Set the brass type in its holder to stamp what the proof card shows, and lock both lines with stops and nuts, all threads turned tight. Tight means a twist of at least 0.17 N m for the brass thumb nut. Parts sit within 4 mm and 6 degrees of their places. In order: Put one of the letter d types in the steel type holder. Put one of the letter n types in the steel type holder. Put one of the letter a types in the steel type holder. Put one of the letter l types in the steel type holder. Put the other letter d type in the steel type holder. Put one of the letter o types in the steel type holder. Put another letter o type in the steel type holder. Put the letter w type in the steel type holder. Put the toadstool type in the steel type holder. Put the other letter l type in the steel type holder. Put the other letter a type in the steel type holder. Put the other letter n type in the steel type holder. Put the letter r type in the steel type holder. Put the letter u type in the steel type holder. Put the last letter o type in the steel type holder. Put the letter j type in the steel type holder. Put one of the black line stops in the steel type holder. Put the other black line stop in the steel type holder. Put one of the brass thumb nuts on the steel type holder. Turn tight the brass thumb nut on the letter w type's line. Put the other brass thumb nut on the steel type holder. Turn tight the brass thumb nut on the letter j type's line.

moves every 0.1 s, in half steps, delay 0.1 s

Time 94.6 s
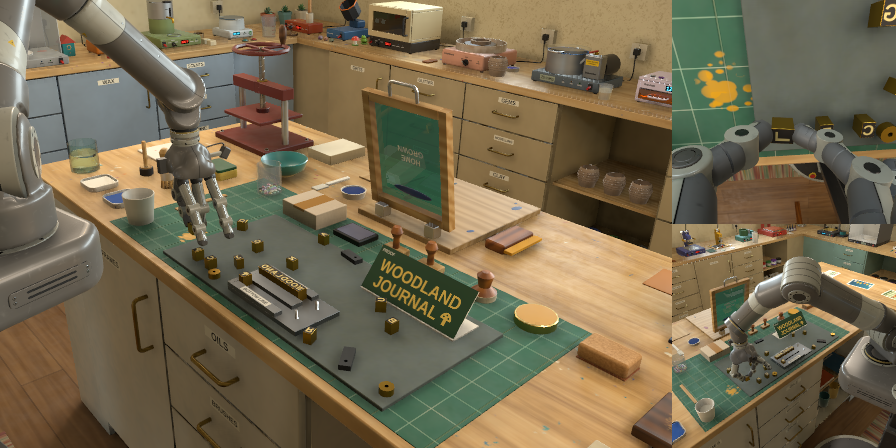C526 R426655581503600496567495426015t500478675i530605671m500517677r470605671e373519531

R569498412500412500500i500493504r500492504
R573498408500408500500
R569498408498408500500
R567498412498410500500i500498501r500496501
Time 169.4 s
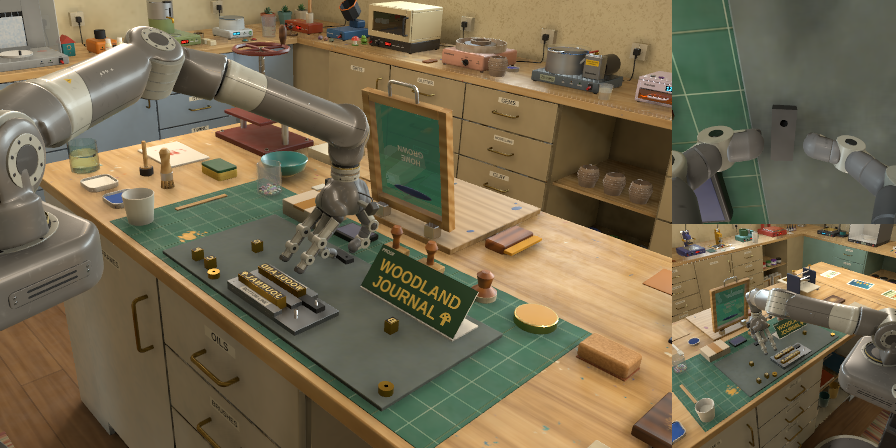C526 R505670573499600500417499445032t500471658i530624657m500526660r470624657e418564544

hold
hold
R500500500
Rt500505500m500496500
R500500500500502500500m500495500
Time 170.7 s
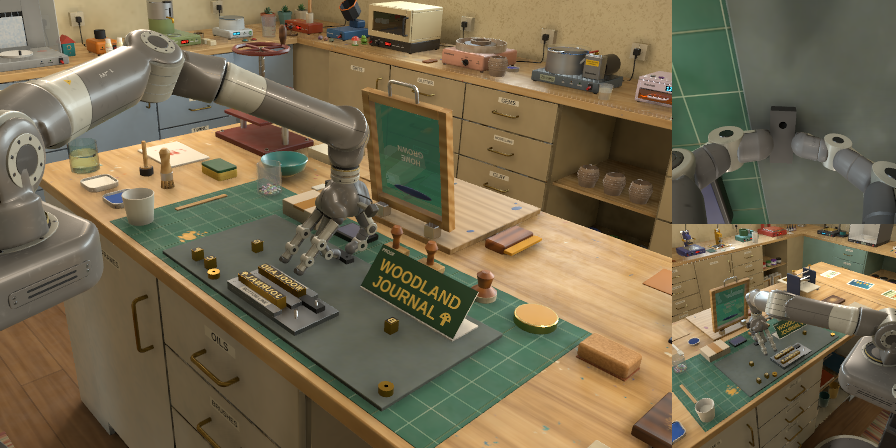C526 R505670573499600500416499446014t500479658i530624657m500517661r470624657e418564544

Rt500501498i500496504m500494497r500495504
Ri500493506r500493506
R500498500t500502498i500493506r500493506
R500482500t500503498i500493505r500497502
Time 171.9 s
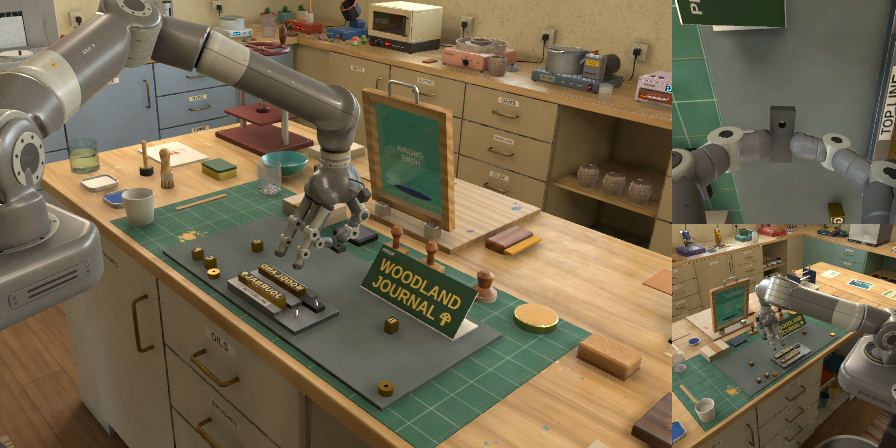C526 R497657554500600500419500442013t500479658i530601673m500515660r470608670e408546544

R454500386498494502500
R455500384498494500500i500496502r500498501
R456500386498492500500r500498501
R456498392498492500500
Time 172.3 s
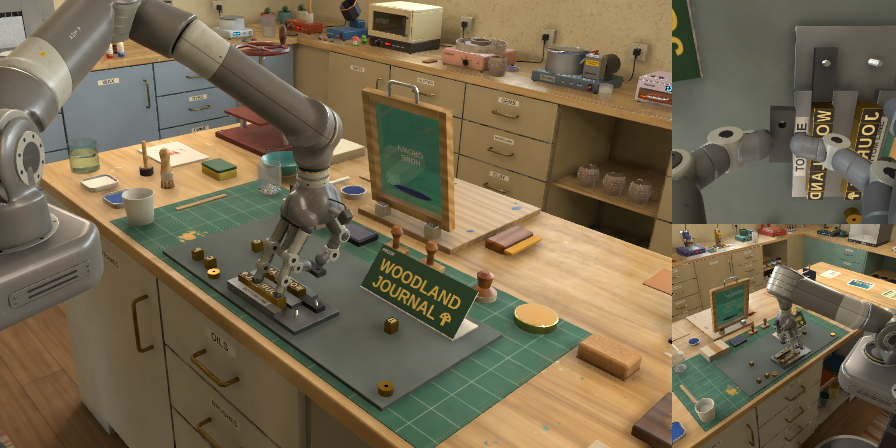C526 R487657529500600500422500437013t500479658i530595676m500515660r470604673e404535540

R460500400500494502500r500497501
R472502425498496502500
R483506455498498500500r500497501
R491516480r500496502
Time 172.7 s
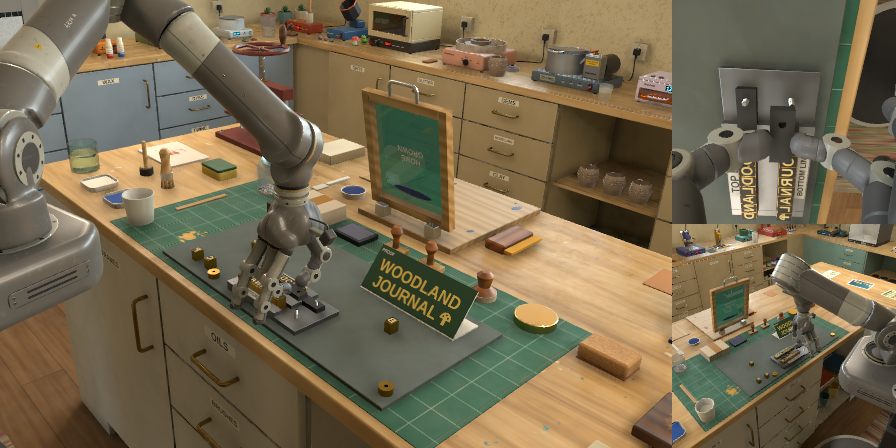C526 R480658513500600501425500434013t500479658i530595676m500515660r470600674e405529537

R498524494r500495502
R502518500
hold
R500498500
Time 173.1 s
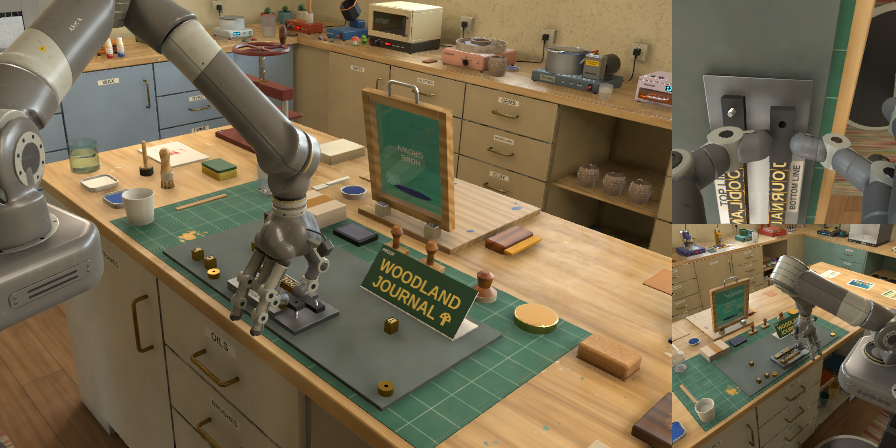C526 R480661512500600500425500434013t500479658i530595676m500515660r470595676e407531538

hold
hold
R500500500496500504500
R500502500494500506500
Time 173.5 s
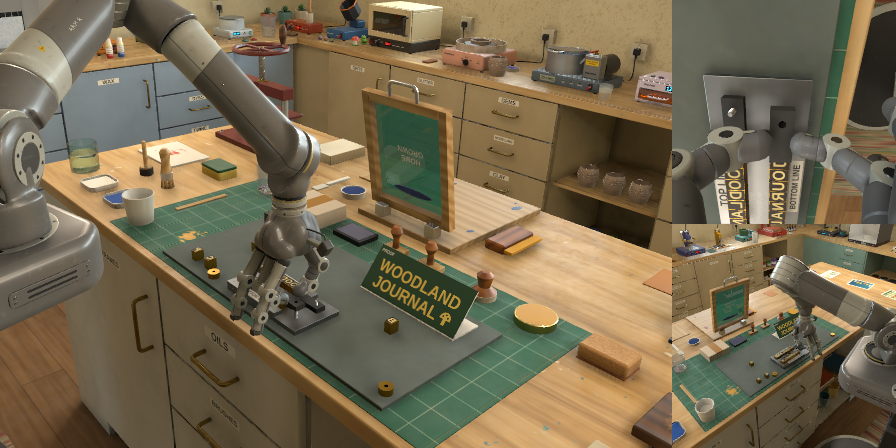C526 R480661512499600499425498434013t500479658i530595676m500515660r470595676e407532538

R502504502
R500506502
R500508500
R500508500
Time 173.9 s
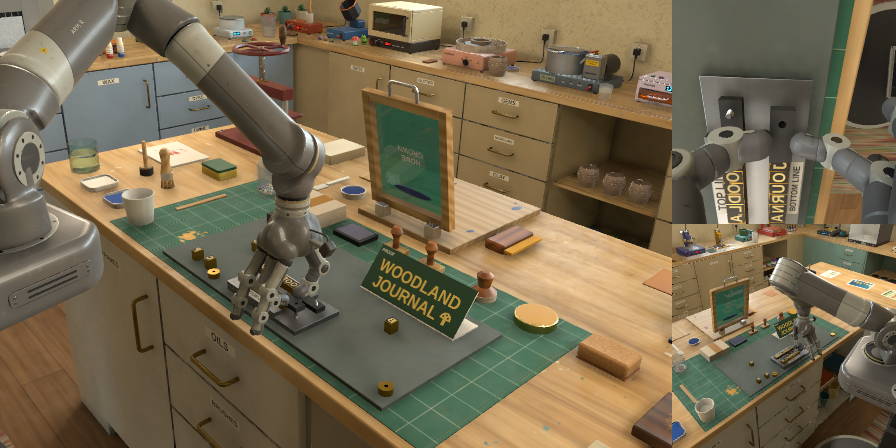C526 R480662512497600497425496434013t500479658i530595676m500515660r470595676e408534539

R500512500
R498514500
R498514500
R500510500
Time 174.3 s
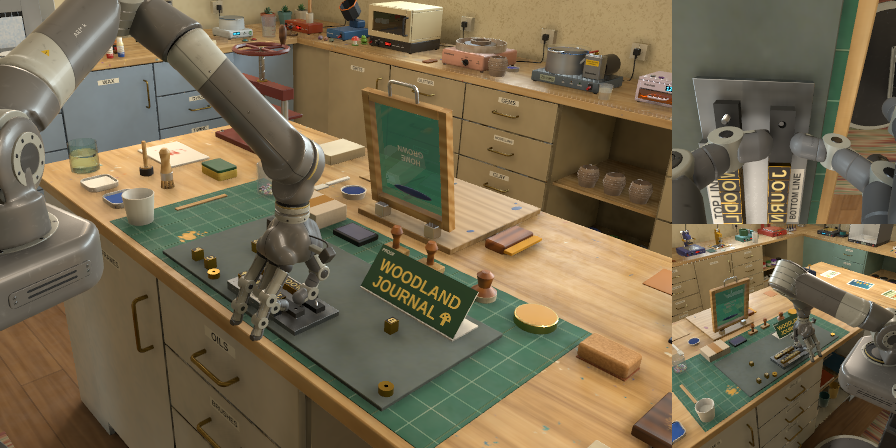C526 R480665512497600497425496434013t500479658i530595676m500515660r470595676e408535539

R500508500
R500508500
hold
hold
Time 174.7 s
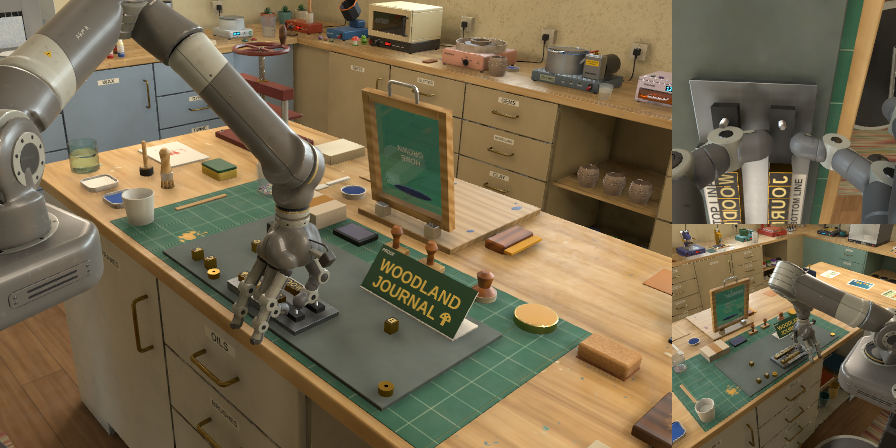C526 R480667512497600497425496434013t500479658i530595676m500515660r470595676e409536540

hold
R500500500t500503499m500496499
R500500500500498500500t500500499m500499500
Rt500498500m500502500
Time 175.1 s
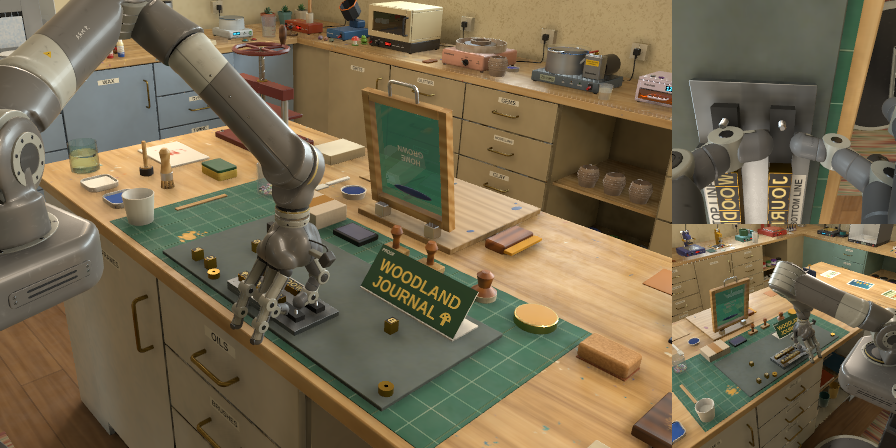C526 R480667512497600497425496434013t500479658i530595676m500515661r470595676e409536540

R500496500500500500500t500497500m500503499
R500482500t500495500i500502499m500506499r500502499
R500468500t500492500i500515492m500510500r500515492
R496468502500494500500t500495500i500520489r500520489
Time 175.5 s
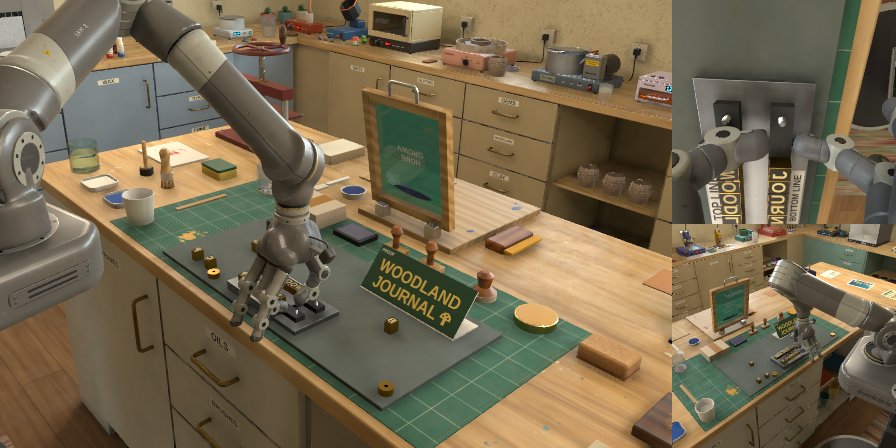C526 R480663512497600497425496434023t500474658i530599675m500521660r470599674e408534539

R490478509500480500500i500522486r500520488
R481490519500454500500i500514490r500515489
R472496530500428502500i500510492r500510492e477470489
R460500538500408502500i500506495
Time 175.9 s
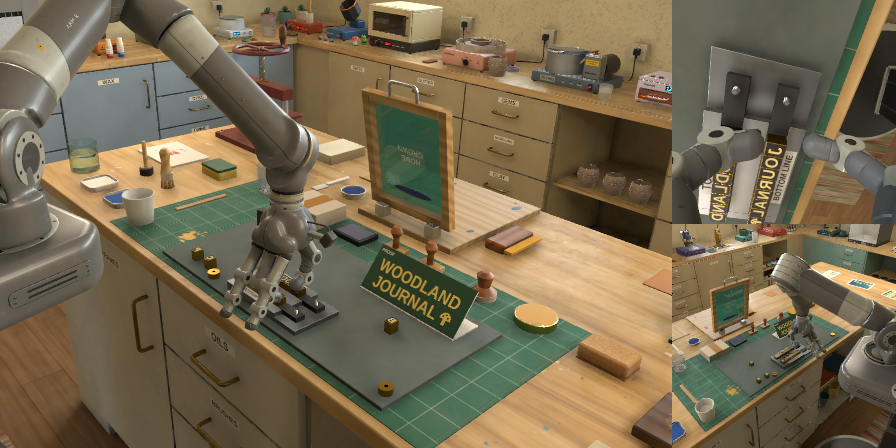C526 R476660516498600497451496413032t500471658i530621661m500526660r470621660e404528537

R454500543500396500500r500504497
R454500543500392500500i500502498
R454498545500392500500
R454498543500392500500r500502498
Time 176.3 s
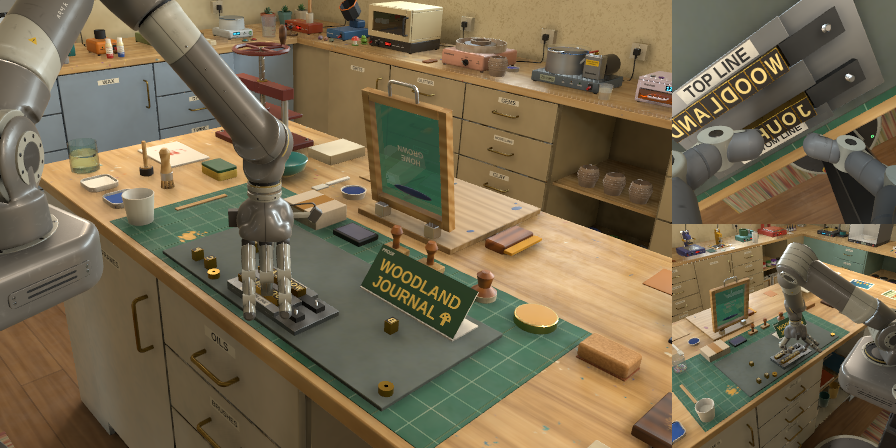C526 R466660526501600496530496405032t500471658i530623659m500526660r470623659e399518531

R452500543500392502500i500502498
R452500545500392502500i500503497
R454500545502392500500
R454500543502392500500
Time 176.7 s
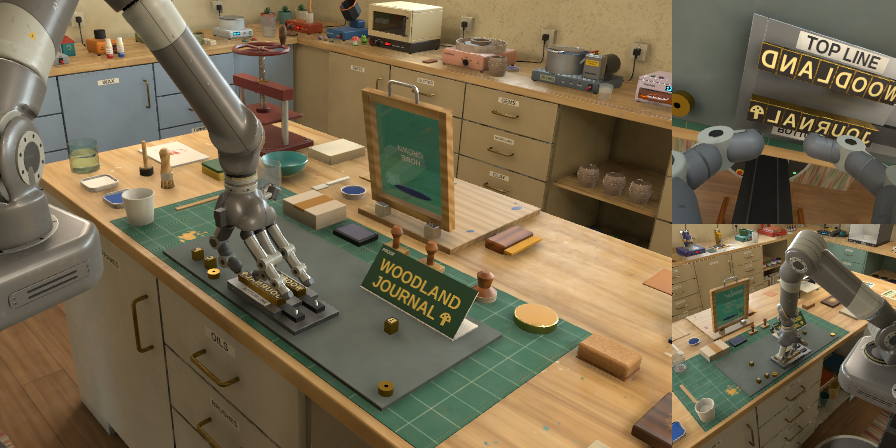C526 R456660536504600498591496459032t500471658i530622659m500526660r470623659e399509524

R454498541500392502500e509476477
R454498543500392502500e509482479
R454500545502392500500
R458500540502398500500
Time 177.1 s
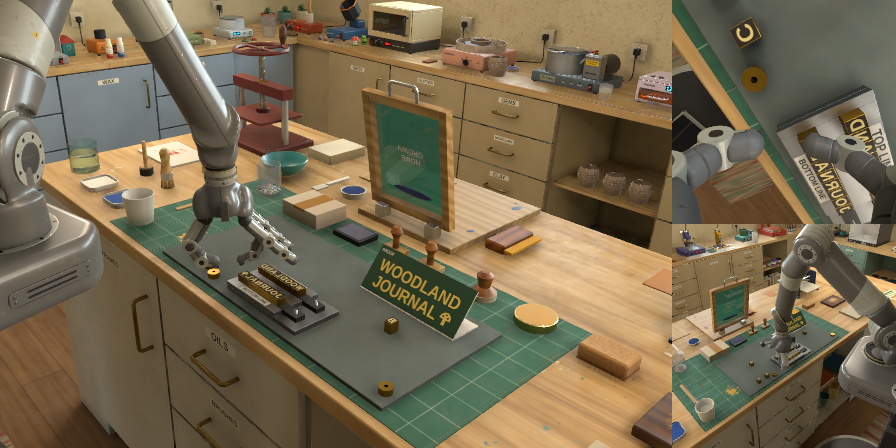C526 R446660545504600501592496540032t500471658i530622659m500526660r470623659e401505520

R462498536500408500500
R471500528500432502500
R481504519500458502500
R492510508500480500500
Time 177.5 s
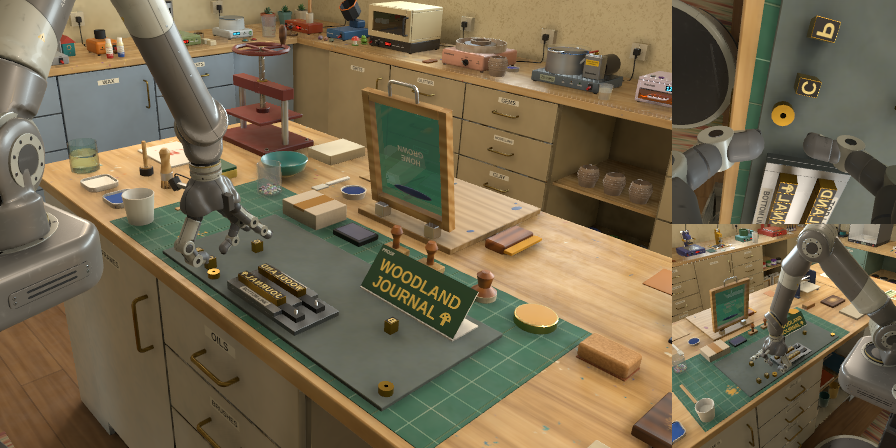C526 R439660551502600503558496582032t500471658i530622659m500526660r470623659e404504518

R498516500
hold
R500504498
hold
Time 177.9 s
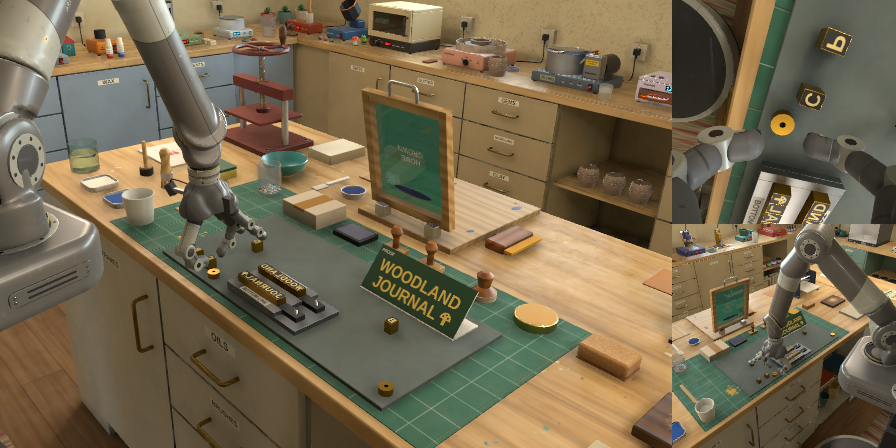C526 R439663552502600503556496583032t500471658i530622659m500526660r470623659e405505519

hold
R502512502502500502500
R502522502
R502526500
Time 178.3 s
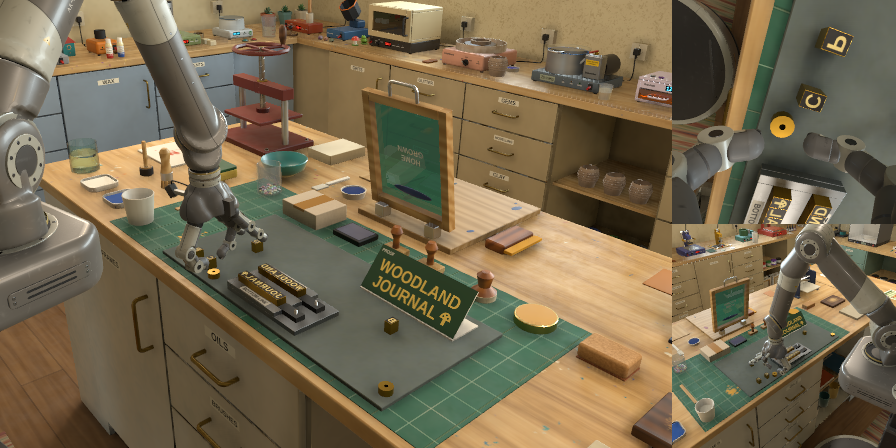C526 R439665552502600504556496583032t500471658i530622659m500526660r470623659e407507520

R500526500
R498520500
R500512500
hold
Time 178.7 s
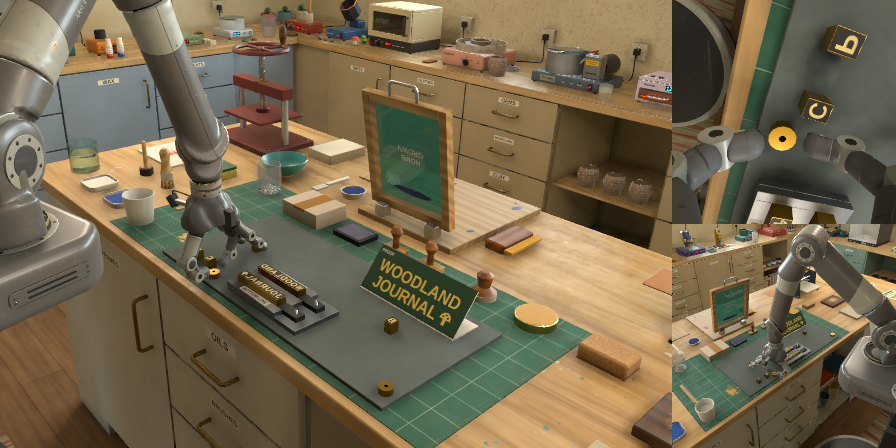C526 R439669552502600504556496583032t500471658i530622659m500526660r470623659e410510522

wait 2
Rt500505500i500503497m500495500r500502498
hold
Rm500495500
Rt500503500i500503497m500495500
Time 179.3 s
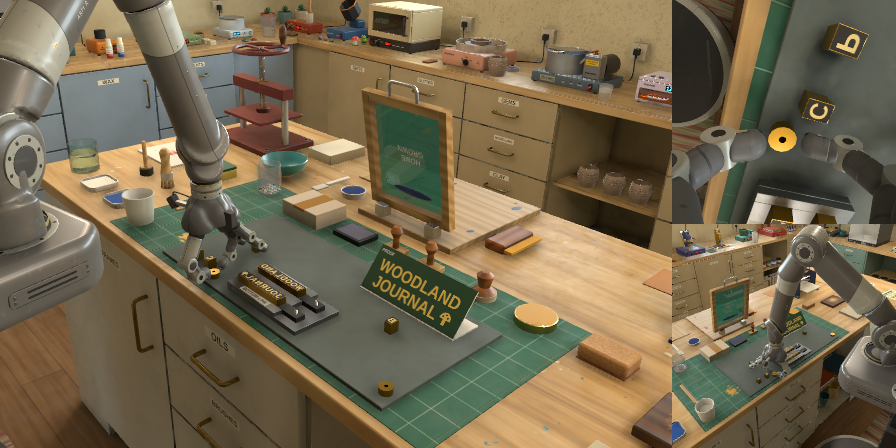C526 R439670552502600504556496583024t500475658i530622660m500523660r470622659e410510522

Rt500503500m500495500
Rt500503500m500495500
Rt500504500m500495500
Rt500499500m500499500
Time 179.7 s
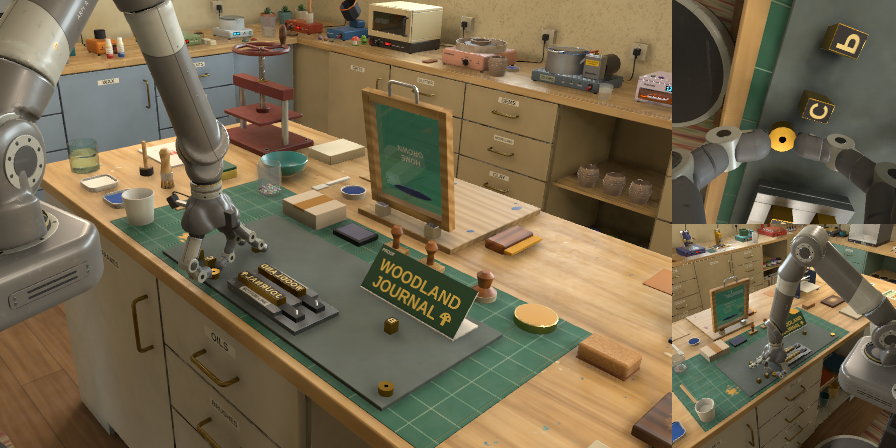C526 R439669552502600504556496583017t500478659i530621660m500518661r470622659e410510522

Rt500501499i500503497m500497498r500501499
Rt500502498i500499501m500495497r500498502
R500490500i500496503r500495504
R500472500t500504498i500495504m500494497r500494505
R504456496i500495504r500494504
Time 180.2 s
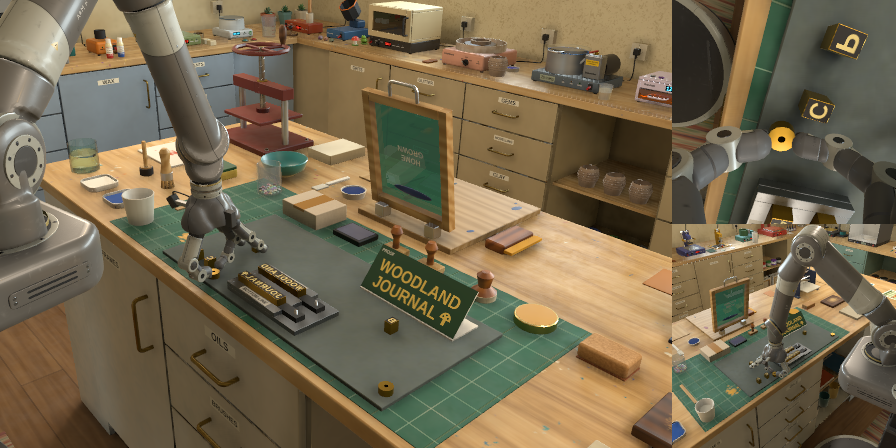C526 R439668552502600504556496583015t500477658i530618663m500516660r470618663e408508520

R510450491500498500500t500504498i500492505r500495503
R529460480500492500500i500493505m500494498r500495503
R562482462500482500500i500494504r500492505
R589498447498476500500i500492505r500492505e567498472
